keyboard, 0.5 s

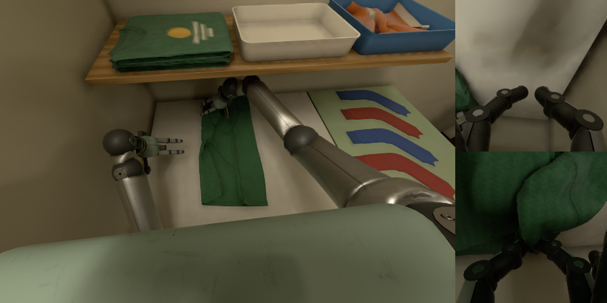R -57 600 636, -32 84 44, -91 -14 -39, 0, tips 0 -9 145, 23 89 140, 0 7 147, -23 77 145. L -292 560 348, -1 89 47, -99 4 -10, 7, tips 0 13 145, 23 -101 130, 0 -11 146, -23 -99 132. Base. Head -6 59. Camera 1412, 0 86 52, 100 0 0

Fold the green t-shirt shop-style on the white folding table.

R> d5 f13 w2 k2 e1 l1
